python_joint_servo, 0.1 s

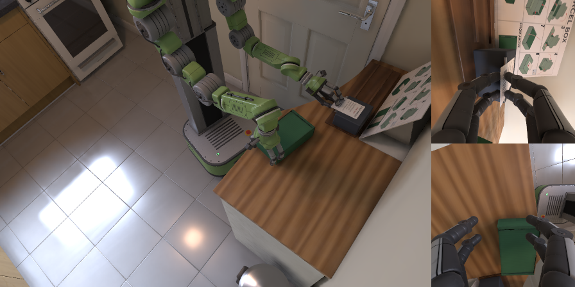R joints -8 31 30 56 71 -160 -102, 615 -118 943, 0 0 -100, -100 -1 0, 83, tips 19 -51 147, 18 48 147, -18 50 147, -18 -50 147. L joints 6 -25 31 90 154 29 12, 600 287 885, 92 23 -31, 30 8 95, 3, tips 19 9 147, 18 -11 147, -18 -10 147, -18 10 147. Torso joints 697. Base. Camera 1038 -482 1962, -48 19 -85, 58 80 -14
right.servo_j([-0.147, 0.540, 0.524, 0.980, 1.233, -2.793, -1.772])
right.gripper.move(0.083)
right.move_thumb(0.019, -0.051, 0.147)
right.move_index(0.018, 0.048, 0.147)
right.move_middle(-0.018, 0.050, 0.147)
right.move_ring(-0.018, -0.050, 0.147)
left.servo_j([0.106, -0.439, 0.537, 1.579, 2.694, 0.513, 0.202])
left.gripper.move(0.003)
left.move_thumb(0.019, 0.009, 0.147)
left.move_index(0.018, -0.011, 0.147)
left.move_middle(-0.018, -0.010, 0.147)
left.move_ring(-0.018, 0.010, 0.147)
torso.move(0.697)
base.move(0.000, 0.000, 0.000)

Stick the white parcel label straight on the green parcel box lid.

right.gripper.move(0.076)
right.move_thumb(0.019, -0.048, 0.147)
right.move_index(0.018, 0.043, 0.147)
right.move_middle(-0.018, 0.046, 0.147)
right.move_ring(-0.018, -0.045, 0.147)
left.servo_j([0.106, -0.440, 0.538, 1.581, 2.695, 0.515, 0.200])
left.gripper.move(0.001)
left.move_thumb(0.019, 0.005, 0.147)
left.move_index(0.018, -0.006, 0.147)
left.move_middle(-0.018, -0.004, 0.147)
left.move_ring(-0.018, 0.005, 0.147)
